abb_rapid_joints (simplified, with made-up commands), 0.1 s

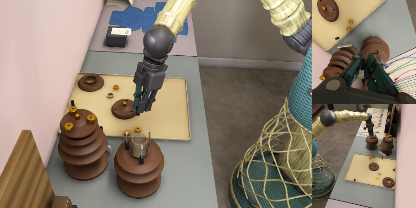R joints 138 24 32 90 -49 -55 -150, 857 -193 1096, 22 2 -98, -10 99 0, 13. Torso joints 602. Base. Camera 1189 420 1765, -39 -62 -69, -87 49 5
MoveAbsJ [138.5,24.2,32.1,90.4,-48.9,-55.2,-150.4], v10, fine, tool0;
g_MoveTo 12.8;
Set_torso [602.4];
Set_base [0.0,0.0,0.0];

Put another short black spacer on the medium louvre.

MoveAbsJ [138.2,22.1,34.9,90.6,-48.1,-55.7,-152.5], v300, fine, tool0;
g_MoveTo 9.0;
